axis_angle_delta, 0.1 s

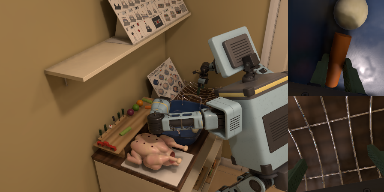R 657 -170 88, 12 7 -99, 50 -86 0, 110. L 495 326 34, 10 5 -99, -86 -50 -12, 26. Base. Camera -703 1115 1097, 76 -42 -49, -52 -85 -7

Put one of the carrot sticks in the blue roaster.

right position: 0.0 0.0 0.0
left position: 0.0 -0.1 -1.7; rotation: -0.85 -0.48 -0.23 0.1; gripper: 2.4
base: 0.0 0.0 0.0
